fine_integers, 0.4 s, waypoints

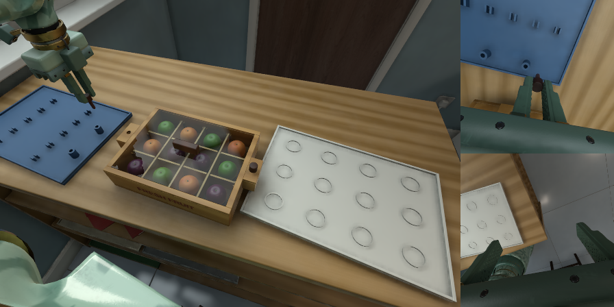R 542 -384 303, 0 0 -100, 0 -100 0, 110. L 423 525 111, 0 0 -100, 99 10 0, 15. Base. Head 26 52. Camera 188 33 441, 55 27 -79, 44 -90 0
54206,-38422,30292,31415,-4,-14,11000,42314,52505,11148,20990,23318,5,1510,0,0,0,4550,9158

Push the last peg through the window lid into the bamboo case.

54237,-38445,30279,31418,-3,-7,11000,40918,46256,16148,21086,23402,-170,48,4,3,-3,4550,9153
